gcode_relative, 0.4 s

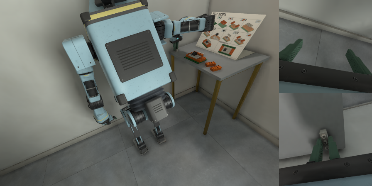R 308 -574 744, 8 -1 -100, 5 100 -1, 15. L 291 286 236, 49 -22 -84, -8 -97 21, 110. Base. Camera -682 204 1251, 74 -23 -63, -43 -89 -18

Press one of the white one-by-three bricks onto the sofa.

T1 G91 G1 X-0.1 Y0.1 Z5.8 A0.0 B0.0 C0.0 S0.4
